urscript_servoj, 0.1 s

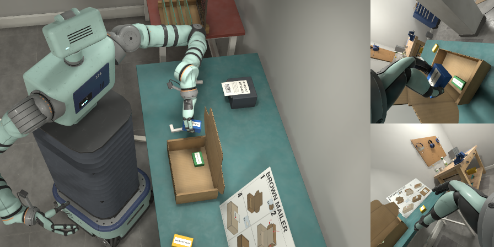R joints -31 27 33 125 131 -47 22, 321 -376 175, 50 86 -11, 86 -49 9, 81, tips 13 -10 103, 18 89 104, 3 90 105. L joints 48 66 -33 132 87 -79 28, 438 159 190, 25 9 -96, -50 86 -5, 40, tips 13 -14 104, 18 -66 105, 4 -66 106. Torso joints 242. Base. Camera 950 -673 1563, -32 49 -81, 82 58 3
servoj([-0.5440, 0.4788, 0.5800, 2.1783, 2.2896, -0.8156, 0.3771]) # right
rq_move(0) # right
set_thumb([0.013, -0.010, 0.103]) # right
set_index([0.018, 0.089, 0.104]) # right
set_middle([0.003, 0.090, 0.105]) # right
servoj([0.8408, 1.1552, -0.5733, 2.3068, 1.5141, -1.3853, 0.4948]) # left
rq_move(129) # left
set_thumb([0.013, -0.014, 0.104]) # left
set_index([0.018, -0.066, 0.105]) # left
set_middle([0.004, -0.066, 0.106]) # left
set_torso([0.242])
set_base([0.000, 0.000, 0.0000])

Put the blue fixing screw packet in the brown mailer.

servoj([-0.5435, 0.4782, 0.5800, 2.1773, 2.2910, -0.8168, 0.3762]) # right
servoj([0.8798, 1.0134, -0.7233, 2.2148, 1.3196, -1.4937, 0.6577]) # left
rq_move(176) # left
set_thumb([0.014, -0.033, 0.100]) # left
set_index([0.017, -0.055, 0.103]) # left
set_middle([0.003, -0.057, 0.103]) # left
set_base([0.000, 0.000, -0.0006])
